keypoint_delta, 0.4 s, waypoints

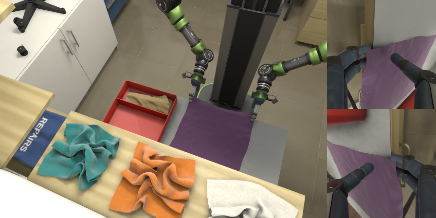R 66 1163 693, -25 77 -59, 29 64 71, 27, tips 0 -22 144, 12 22 146, -12 22 146. L 371 1164 568, -24 76 -60, -29 -65 -71, 32, tips 0 24 146, 12 -25 146, -12 -24 147. Base. Camera 1183, -7 88 48, 100 8 0

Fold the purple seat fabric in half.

R499494499507514514501497500t500505500i500495499m500495499 L500494499504514513499497499t500492499i500506499m500507499 B500500500
